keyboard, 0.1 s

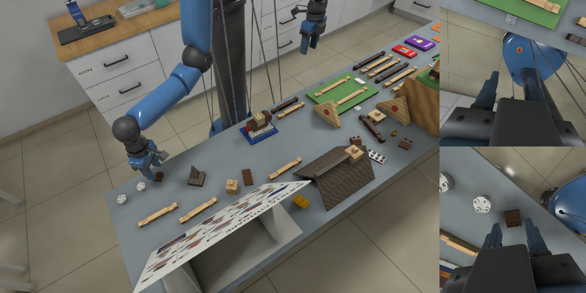R -310 694 429, 1 100 0, 19 0 98, 43. L 316 599 936, 0 100 0, -79 0 -61, 50. Base. Camera 750, -9 80 59, 99 11 0

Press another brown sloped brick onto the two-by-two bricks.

R> f1
